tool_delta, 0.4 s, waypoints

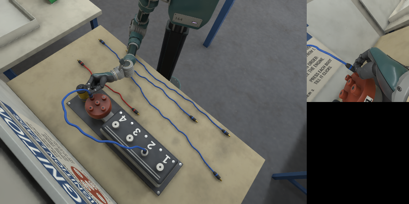R -201 789 398, -31 8 -95, -95 -9 30, 0, tips 17 49 119, 23 54 124, 8 52 123, -10 43 56, -22 42 51. Base. Camera 930, 11 90 42, 99 -12 0

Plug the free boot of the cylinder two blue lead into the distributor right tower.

R496496502501499500500t499496502i500496499m498498500r500499503l501498503 B500500500
